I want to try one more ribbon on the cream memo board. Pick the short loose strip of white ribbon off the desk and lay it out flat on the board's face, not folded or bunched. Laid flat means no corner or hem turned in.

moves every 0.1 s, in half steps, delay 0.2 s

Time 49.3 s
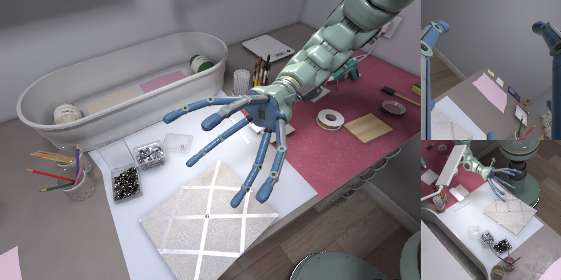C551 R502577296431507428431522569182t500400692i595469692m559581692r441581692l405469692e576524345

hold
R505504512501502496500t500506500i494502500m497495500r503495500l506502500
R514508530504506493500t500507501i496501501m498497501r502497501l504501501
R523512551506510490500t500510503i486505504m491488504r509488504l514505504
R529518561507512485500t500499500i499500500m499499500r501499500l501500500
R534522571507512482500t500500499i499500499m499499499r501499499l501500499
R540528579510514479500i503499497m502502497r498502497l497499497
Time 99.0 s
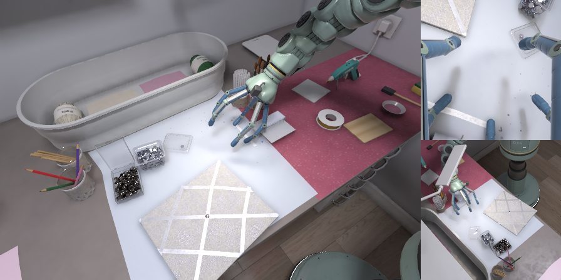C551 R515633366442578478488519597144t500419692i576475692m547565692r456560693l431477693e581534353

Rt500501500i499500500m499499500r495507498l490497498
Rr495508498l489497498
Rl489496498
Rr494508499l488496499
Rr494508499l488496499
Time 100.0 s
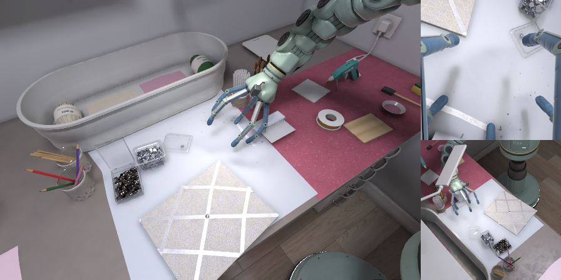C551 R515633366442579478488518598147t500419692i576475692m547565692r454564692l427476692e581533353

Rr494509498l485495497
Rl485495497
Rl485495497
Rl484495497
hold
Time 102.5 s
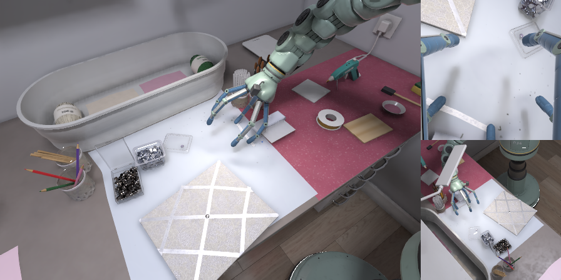C551 R515632366442579478488519598149t500419692i576475692m547565692r452565691l424475691e580533353

hold
hold
hold
hold
Rr496506499
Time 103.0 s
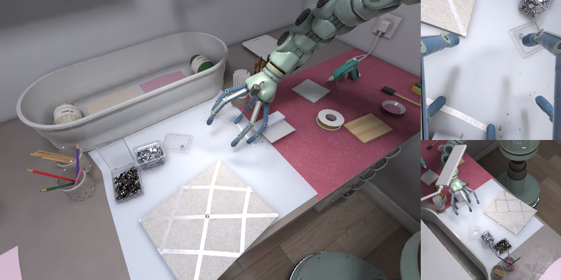C551 R515632366442579478488519598148t500419692i576475692m547565692r452565691l423475691e580533353

hold
hold
hold
hold
hold
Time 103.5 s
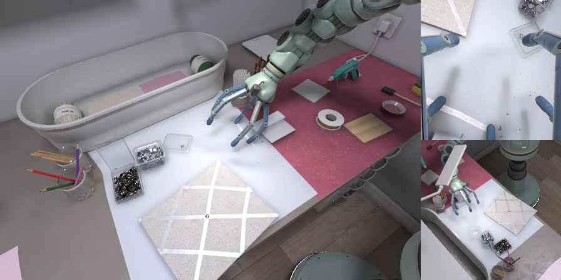C551 R515632366442579478488519598148t500419692i576475692m547565692r452565691l423475691e580533353

Rr496505499
hold
hold
hold
hold
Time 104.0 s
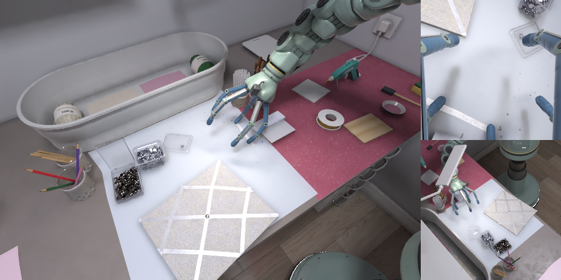C551 R515632366442579478488519598148t500419692i576475692m547565692r452565691l423475691e580533353

hold
hold
hold
Rr497505499l485495498
hold
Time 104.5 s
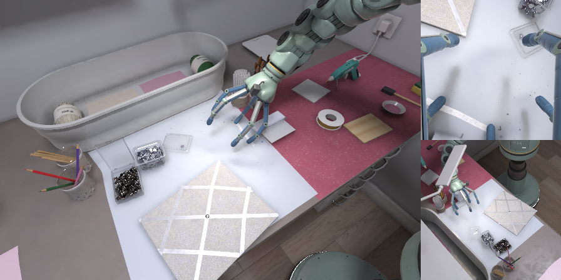C551 R515632366442579478488519598148t500419692i576475692m547565692r452565691l423475691e580533353

hold
Rr497504499
Rl485495497
hold
hold
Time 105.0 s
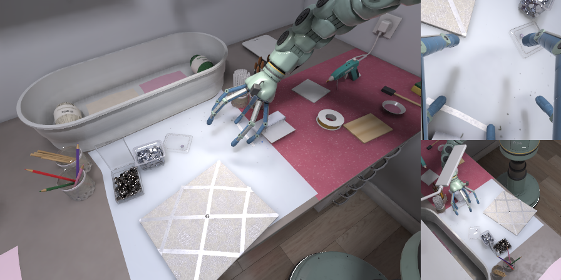C551 R515632366443579478488519597149t500419692i576475692m547565692r452566691l424475692e580533353

Rl485495496
hold
Rr498503499
hold
hold
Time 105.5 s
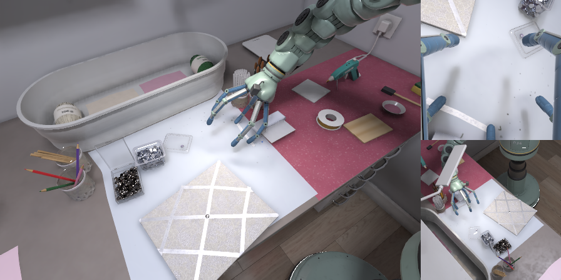C551 R515632366443579478488519597149t500419692i576475692m547565692r452566691l424475691e580533353

hold
Rr498503500
hold
hold
Rr498502500
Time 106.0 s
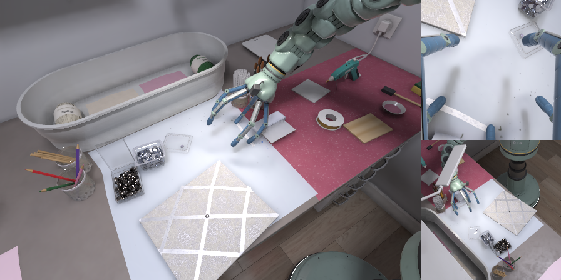C551 R515632366443579478488519597149t500419692i576475692m547565692r452566691l424475691e580533353

hold
hold
hold
Rl485495497
hold
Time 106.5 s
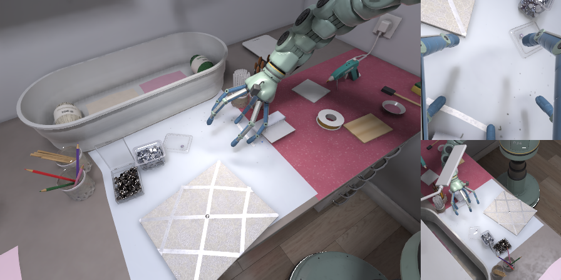C551 R515632366442579478488519598149t500419692i576475692m547565692r452566691l424475691e580533353

hold
Rr499502501
hold
hold
hold
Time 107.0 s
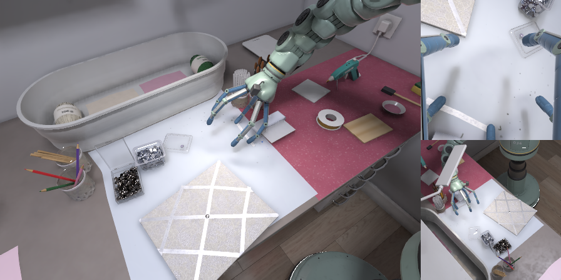C551 R515632366442579478488519598148t500419692i576475692m547565692r453565692l423475691e580533353

hold
Rr499501500
hold
Rr499501499
hold
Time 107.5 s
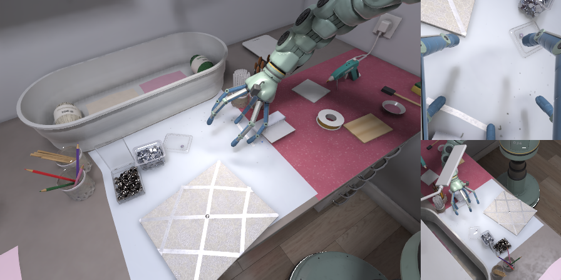C551 R515632366442579478489518598148t500419692i576475692m547565692r453565692l423475691e580533353

hold
hold
hold
hold
Rl486495498
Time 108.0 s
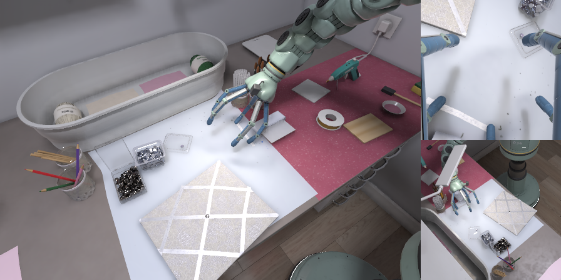C551 R515632366443579478488519597148t500419692i576475692m547565692r453565691l423475691e580533353

hold
hold
Rr499501500
hold
Rl486495497
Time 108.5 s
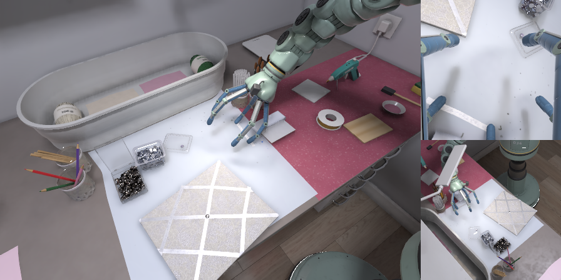C551 R515632366443579477488519597148t500419692i576475692m547565692r453565691l424475692e580533353

hold
hold
hold
hold
hold
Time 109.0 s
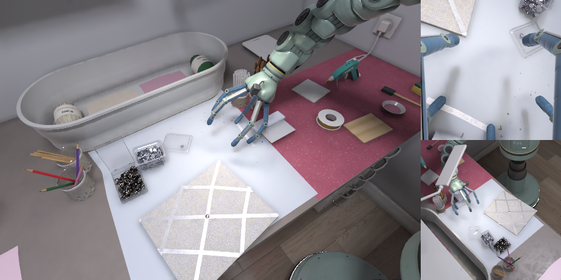C551 R515632366443579478488519597148t500419692i576475692m547565692r453565691l424475692e580533353

hold
hold
Rr499501501
hold
hold
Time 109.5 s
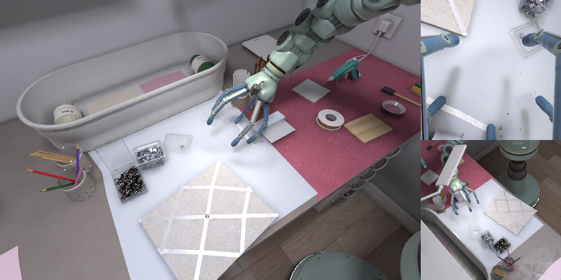C551 R515632366443579478488519597148t500419692i576475692m547565692r453565691l424475692e580533353

hold
Rr499501500
hold
Rl486495497
Rr499501499l486495496
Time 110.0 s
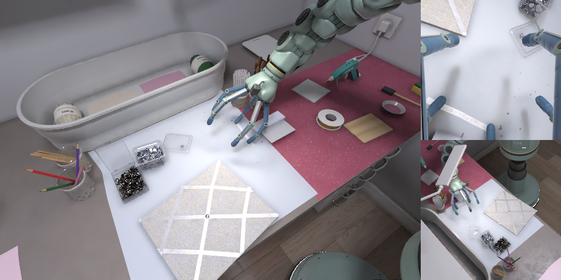C551 R515632366443579478489519598148t500419692i576475692m547565692r453565692l424475692e580533353

hold
hold
hold
hold
hold
